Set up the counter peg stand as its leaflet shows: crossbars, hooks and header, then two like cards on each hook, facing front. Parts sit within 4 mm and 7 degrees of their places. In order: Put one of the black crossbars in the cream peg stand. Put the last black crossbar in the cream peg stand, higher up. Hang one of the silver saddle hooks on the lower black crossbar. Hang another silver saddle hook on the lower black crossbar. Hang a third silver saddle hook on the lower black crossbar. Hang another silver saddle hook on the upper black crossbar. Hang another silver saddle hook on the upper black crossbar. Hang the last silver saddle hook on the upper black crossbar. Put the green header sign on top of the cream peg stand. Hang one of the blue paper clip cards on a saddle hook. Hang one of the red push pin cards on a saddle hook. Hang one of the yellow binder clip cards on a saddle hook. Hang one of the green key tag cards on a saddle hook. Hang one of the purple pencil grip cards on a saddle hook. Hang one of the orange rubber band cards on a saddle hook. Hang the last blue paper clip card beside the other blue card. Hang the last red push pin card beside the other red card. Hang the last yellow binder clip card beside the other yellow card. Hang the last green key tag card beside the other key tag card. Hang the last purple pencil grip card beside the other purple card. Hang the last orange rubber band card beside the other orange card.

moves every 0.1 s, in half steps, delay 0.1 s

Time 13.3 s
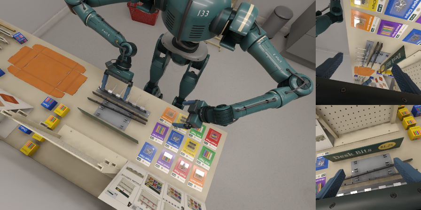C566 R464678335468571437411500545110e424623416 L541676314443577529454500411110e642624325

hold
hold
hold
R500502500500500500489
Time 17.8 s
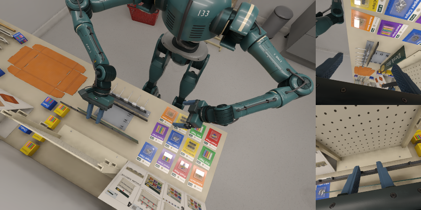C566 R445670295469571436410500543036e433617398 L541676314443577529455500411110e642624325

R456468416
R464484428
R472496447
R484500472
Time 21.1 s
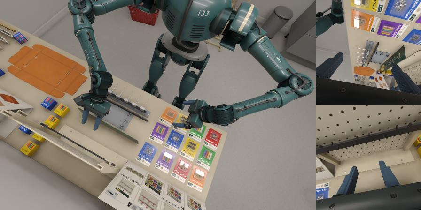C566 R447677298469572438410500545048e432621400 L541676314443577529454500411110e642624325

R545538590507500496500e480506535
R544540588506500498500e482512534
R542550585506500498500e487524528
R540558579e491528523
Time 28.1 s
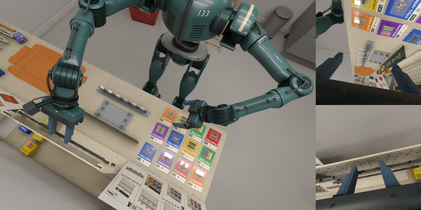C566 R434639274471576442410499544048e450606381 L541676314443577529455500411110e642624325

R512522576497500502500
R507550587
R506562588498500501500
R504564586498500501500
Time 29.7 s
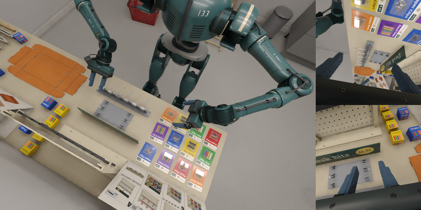C566 R440685346468570436410499544045e420623443 L541676314443577529454500411110e642624325

R514576572498500501500
R514574558
R513562542
R509540525
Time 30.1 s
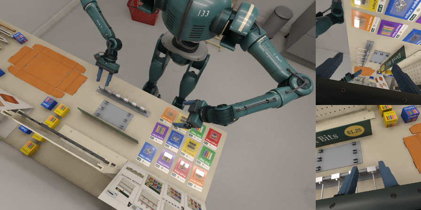C566 R442701362467569436410499544045e421629452 L541676314443577529455500411110e642624325

R506518508
R501504502
hold
hold
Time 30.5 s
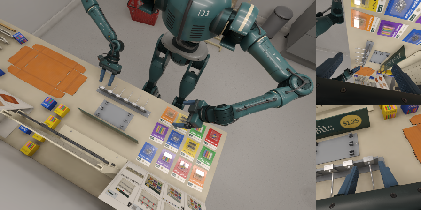C566 R444706365467569436410499544045e422631452 L541676314443577529455500411110e642624325

R498512497500500500488
R497524495500500500477
R496528493e499508481
R497528495500500500480e498504479
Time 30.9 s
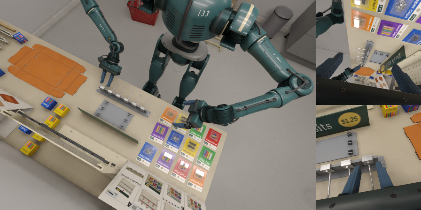C566 R443710364467569436410499544025e422632450 L541676314443577529455500411110e642624325

R497526495e500510486
R498522497e500510493
R499512498
hold
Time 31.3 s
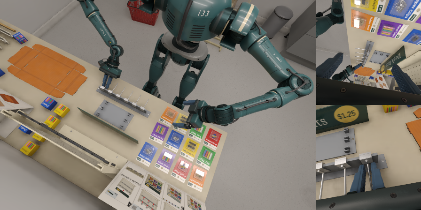C566 R443715363467569436410499544014e422634447 L541676314443577529455500411110e642624325

hold
R500500500500500500486
hold
hold
hold
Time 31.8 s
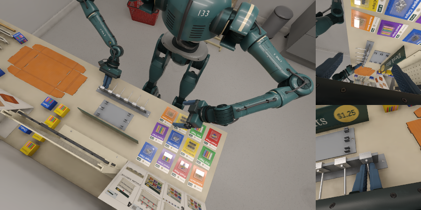C566 R443715363467569436410499544004e422634447 L541676314443577529455500411110e642624325

hold
hold
R500476500
R498448497
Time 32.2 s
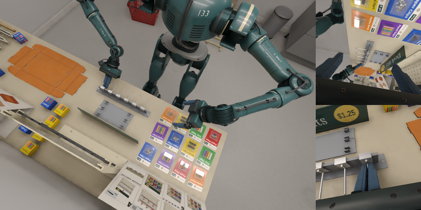C566 R443714363467569436410499544003e422634447 L541676314443577529455500411110e642624325

R491428479
R483424456500500500500
R474436433
R471448416
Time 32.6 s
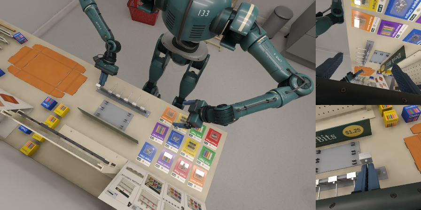C566 R440699357467569436410499544003e421628450 L541676314443577529455500411110e642624325

R466454410e496478440
R466456410
R467456411502500499500
R467456411
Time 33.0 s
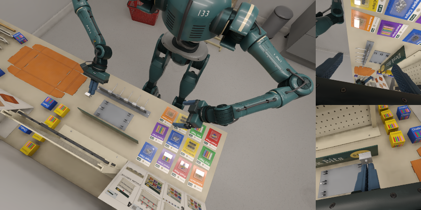C566 R432688335468570436410499544003e420623434 L541676314443577529455500411110e642624325

R464456411
R464456411
R467456411
R466456410500500500500
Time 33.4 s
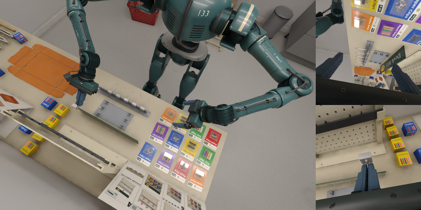C566 R424678315468570437410499544003e423619420 L541676314443577529455500411110e642624325

R464460411
R464468413500500500500e532482428
R467480426e532490436
R472488444500500500500
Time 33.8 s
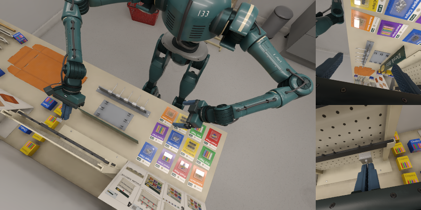C566 R417671298468571437410499544003e427616408 L541676314443577529455500411110e642624325

R484498472
hold
hold
hold
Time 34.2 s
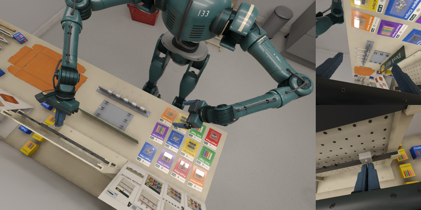C566 R414670292468571437410499544003e431617401 L541676314443577529455500411110e642624325

hold
hold
R496510493501500502500
R491520487
R492520488501500502500
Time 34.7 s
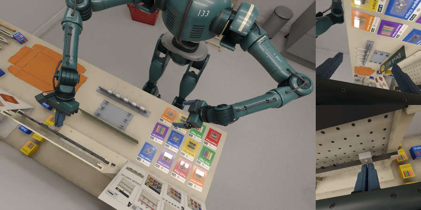C566 R414672292468571437410498544003e431617401 L541676314443577529455500411110e642624325

R496514493
R498510497
R499512498
R500516500
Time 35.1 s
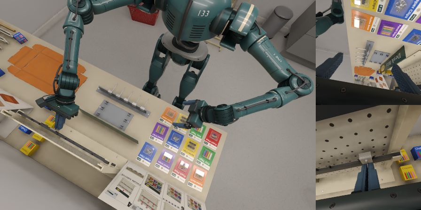C566 R413675290467571437410498544003e433620398 L541676314443577529455500411110e642624325

R501520502
R501520502
R500518500
hold
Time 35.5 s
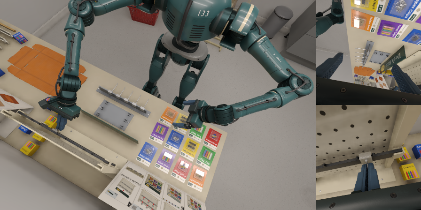C566 R413679290467571437410498544003e433621398 L541676314443577529455500411110e642624325

hold
hold
R500500500500500500513
hold
hold
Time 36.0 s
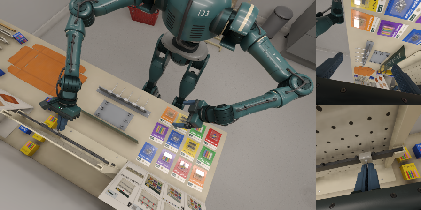C566 R413680290467571437410498544008e433622398 L541676314443577529455500411110e642624325

hold
R508498512
R517492532
R528488553
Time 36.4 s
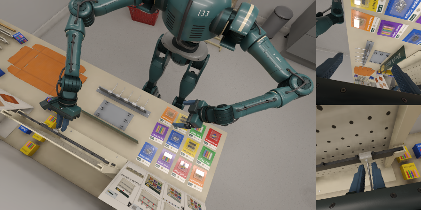C566 R414680292467571437410498544016e431621401 L541676314443577529455500411110e642624325

R543488572
R555498579500500500507
R563514576
R569524572500500500511
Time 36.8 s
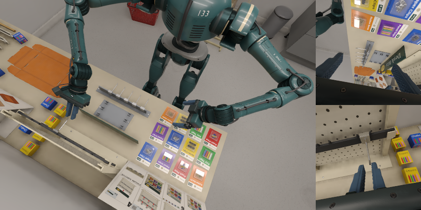C566 R422678306467571437410498544016e426619412 L541676314443577529454500411110e642624325

R571528570e487510538
R570530569499500498505e491512530
R570532569e494516523
R570532569500500500505
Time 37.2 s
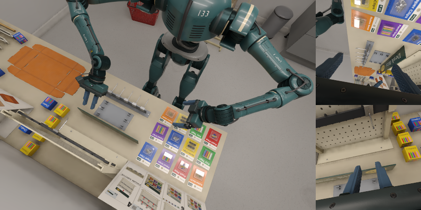C566 R438684321467570437410498544032e423621420 L541676314443577529454500411110e642624325

R570530569500500500500
R570530569497500499505
R570534569
R562544564
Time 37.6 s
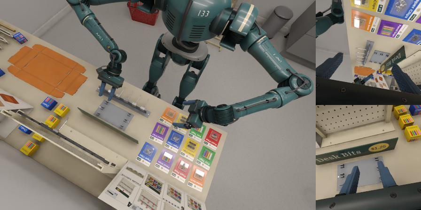C566 R455691338468569435410499544042e423629424 L541676314443577529454500411110e642624325

R553558561
R538562554
R524556539
R513540523
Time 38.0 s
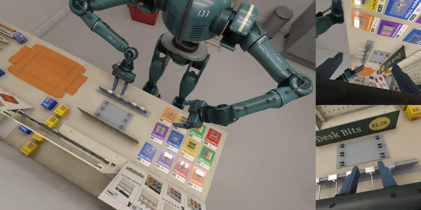C566 R465702350468569435410499544042e424636424 L541676314443577529454500411110e642624325

R504518509
hold
hold
hold
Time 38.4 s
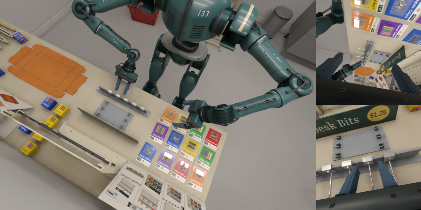C566 R466707353468569436410499544042e425639424 L541676314443577529455500411110e642624325

R498520497500500500480
R496538493500500500472e507512488
R497538495
R498526497
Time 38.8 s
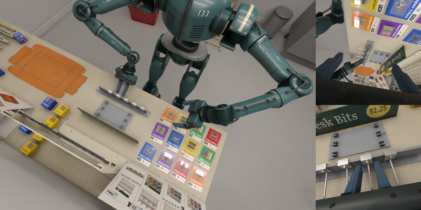C566 R466712352468569436410499544024e425641423 L541676314443577529455500411110e642624325

R499514498
hold
hold
R500500500500500500486
hold
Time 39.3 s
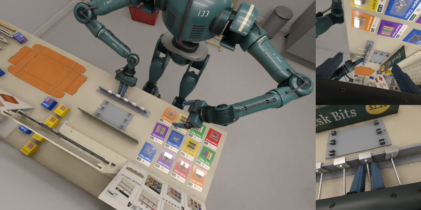C566 R466715352468569435410499544014e426642422 L541676314443577529455500411110e642624325

hold
hold
hold
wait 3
R500474500
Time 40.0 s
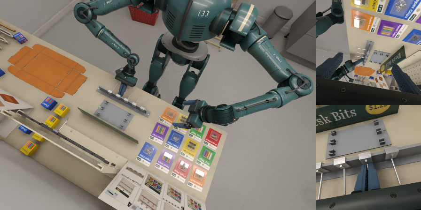C566 R466715352468569435410499544003e426642422 L541676314443577529455500411110e642624325

R499448496
R493430478
R483422456
R476434432
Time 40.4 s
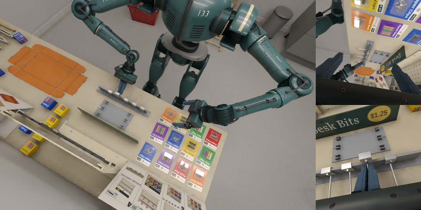C566 R464703349468569436410499544003e424635422 L541676314443577529454500411110e642624325

R471448416502500499500
R466456410e506462462
R465456408e508462461
R466456410
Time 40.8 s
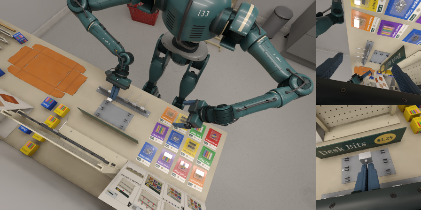C566 R458692330468570436410499544003e425627415 L541676314443577529455500411110e642624325

R466456410
R466454410502500499500
R466454410
R467456411
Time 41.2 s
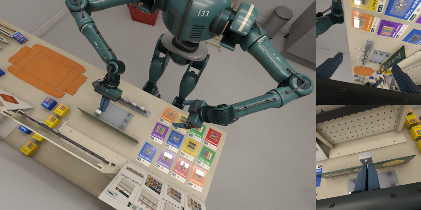C566 R450682310468571437410499544003e429622405 L541676314443577529455500411110e642624325

R467458411499498498500
R463462409
R462468410500500500500
R467480426
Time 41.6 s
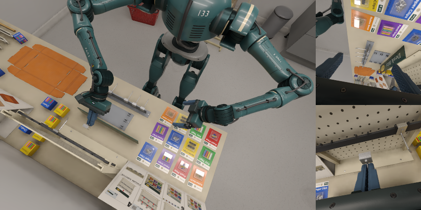C566 R442673290469571437410500544003e436619394 L541676314443577529455500411110e642624325

R473490446
R484498472
hold
R500502500
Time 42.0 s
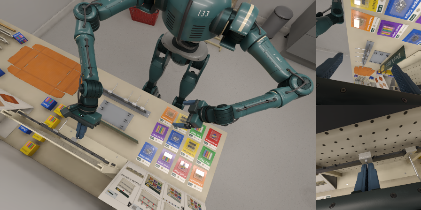C566 R438670280469571437410500544003e441620389 L541676314443577529455500411110e642624325

hold
hold
hold
hold
R496510498501500502500
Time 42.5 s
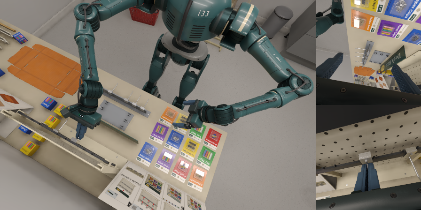C566 R438671280469571437410500544003e441620388 L541676314443577529455500411110e642624325

R493520493
R493520490501500502500
R497512492
R499512498
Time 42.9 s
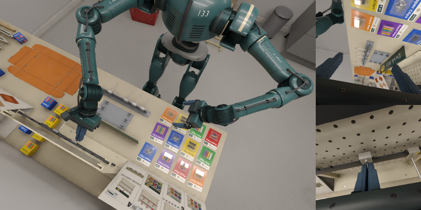C566 R436674278468571437410498544003e443622387 L541676314443577529455500411110e642624325

R500514500
R500516500e504500495
R500518500
R500516500
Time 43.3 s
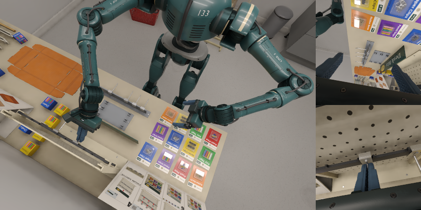C566 R436677278468571437410498544003e443623386 L541676314443577529454500411110e642624325

R499518503
R500512500
hold
hold
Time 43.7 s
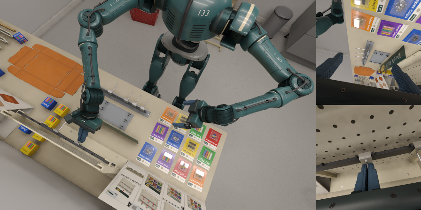C566 R436680278468571437410498544003e444624386 L541676314443577529455500411110e642624325

hold
R500500500500500500513
hold
hold
hold
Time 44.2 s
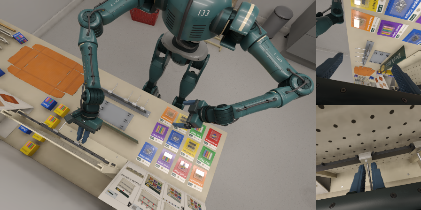C566 R437680278468571437410498544016e444624386 L541676314443577529455500411110e642624325

R505496511
R514490532
R529488555
R543490572
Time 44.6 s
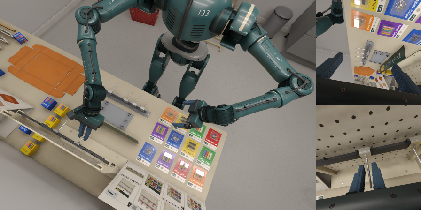C566 R439679283468571437410498544016e441623388 L541676314443577529454500411110e642624325

R557498578500500500507
R565512577
R568524573498500501506
R568530570e492508513
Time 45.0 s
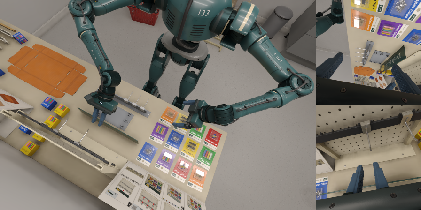C566 R452680300468571437410498544027e434621398 L541676314443577529454500411110e642624325

R570532569500502500505e496514508
R570530569e499520503
R571530570499500498505e501524502
R570530569e505526497
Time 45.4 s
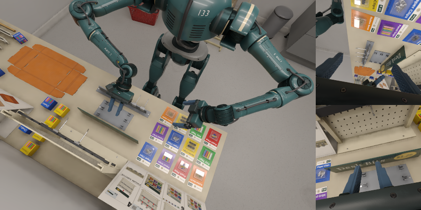C566 R467687315467570436410498544036e432625400 L541676314443577529454500411110e642624325

R570532569500500500505e514528486
R570534569e518536483
R562542564e521542484
R551558562500500500500
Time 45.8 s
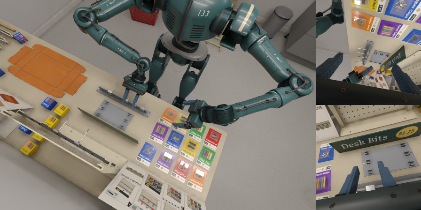C566 R483695332468570436410499544042e436634397 L541676314443577529455500411110e642624325

R538562554
R524556539
R513540523500500500503
R504518509
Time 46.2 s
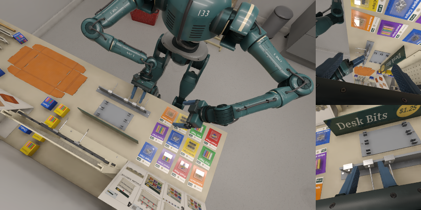C566 R489707341468569436410499544045e439643396 L541676314443577529455500411110e642624325

hold
hold
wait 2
R498518497500500500477
R497536492500500500469
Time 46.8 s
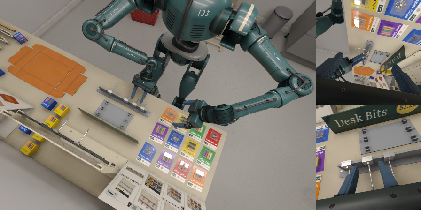C566 R489708341468569436410499544045e439643397 L541676314443577529455500411110e642624325

R498536494
R498524497
R499512498
hold
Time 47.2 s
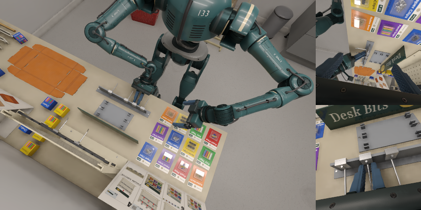C566 R489714340468569436410499544014e441646397 L541676314443577529455500411110e642624325

hold
R500500500500500500486
hold
hold
hold
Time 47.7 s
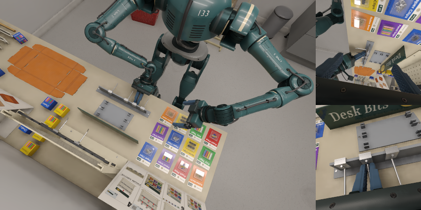C566 R489715340468569436410499544004e441647397 L541676314443577529455500411110e642624325

hold
hold
R500476500
R498448497
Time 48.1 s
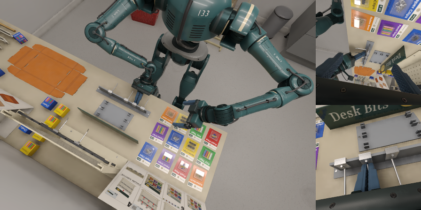C566 R489714340468569436410499544003e441647397 L541676314443577529455500411110e642624325

R493430478
R484422455
R474434433
R469448417e497452485
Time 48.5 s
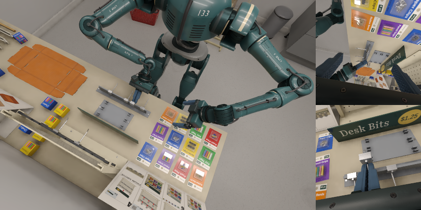C566 R487699334468569436410499544003e438639396 L541676314443577529455500411110e642624325

R466454410
R467456407502498499500
R466456410
R467456411
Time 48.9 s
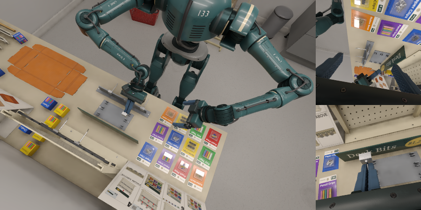C566 R479689314468570436410499544003e438630393 L541676314443577529455500411110e642624325

R466456410499500498500
R466456410
R466456410500500500500
R466458410
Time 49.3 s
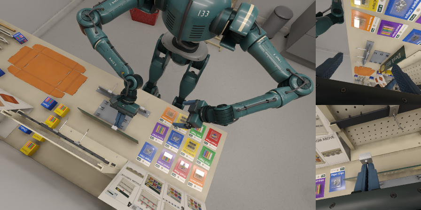C566 R471679294469571436410500544003e442624387 L541676314443577529455500411110e642624325

R465462408500500500500
R464468411
R467480426
R473490446500500500500
